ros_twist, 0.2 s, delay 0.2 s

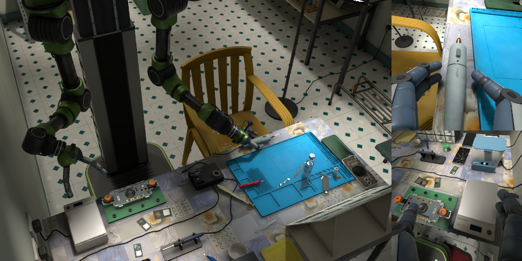R 455 -267 178, 72 26 -64, 34 -94 0, 126, tips 0 -75 145, 12 74 146, -12 74 147. L 416 501 24, 1 80 -60, 100 -2 0, 49, tips 0 34 145, 12 -33 146, -12 -33 146. Base. Camera 1450 -313 1398, -63 31 -72, 42 91 1

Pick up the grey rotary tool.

right_twist: {linear: {x: 0.000, y: 0.000, z: 0.000}, angular: {x: 0.00, y: 0.00, z: 0.00}}
right_gripper: {position: 0.126}
right_thumb: {thumb_x: 0.000, thumb_y: 0.000, thumb_z: 0.000}
right_index: {index_x: 0.000, index_y: 0.000, index_z: 0.000}
right_middle: {middle_x: 0.000, middle_y: 0.000, middle_z: 0.000}
left_twist: {linear: {x: 0.000, y: 0.000, z: 0.000}, angular: {x: 0.00, y: 0.00, z: 0.00}}
left_gripper: {position: 0.043}
left_thumb: {thumb_x: 0.000, thumb_y: -0.025, thumb_z: 0.000}
left_index: {index_x: 0.000, index_y: 0.026, index_z: 0.000}
left_middle: {middle_x: 0.000, middle_y: 0.021, middle_z: 0.000}
cmd_vel: {linear: {x: 0.000, y: 0.000}, angular: {z: 0.00}}
